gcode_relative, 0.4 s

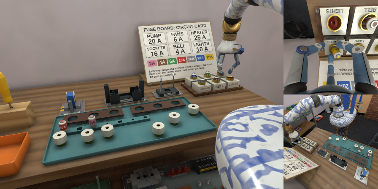R 657 -217 66, 0 1 -100, 51 86 1, 37, tips 0 -26 147, 23 13 147, -24 14 147. Base. Camera -110 384 371, 88 -21 -43, -24 -97 -4

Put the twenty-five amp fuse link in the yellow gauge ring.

G91 G1 X1.2 Y2.1 Z2.7 A-2.2 B1.2 C0.0 S36.2
